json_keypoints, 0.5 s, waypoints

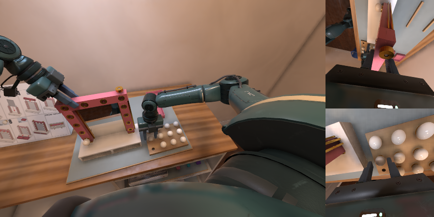R 427 -204 60, -5 11 -99, -33 -94 -9, 40. L 573 13 297, -13 -41 -90, 95 -31 1, 31. Base. Head -35 44. Camera 95 -47 604, 59 -41 -69, -57 -82 0
{"right": {"points": [433.5, -216.5, 179.3, 437.3, -175.1, 62.7, 417.5, -232.0, 57.5]}, "left": {"points": [588.4, 62.8, 405.5, 597.2, 5.1, 297.5, 548.6, 21.3, 297.1]}, "base": [0.0, 0.0, 0.000], "head": [-0.611, 0.769]}

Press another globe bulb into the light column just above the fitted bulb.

{"right": {"points": [434.6, -217.4, 167.7, 431.8, -194.8, 49.5, 425.1, -214.0, 47.7]}, "left": {"points": [586.9, 60.4, 392.7, 580.3, 8.2, 284.4, 561.3, 14.5, 284.3]}}
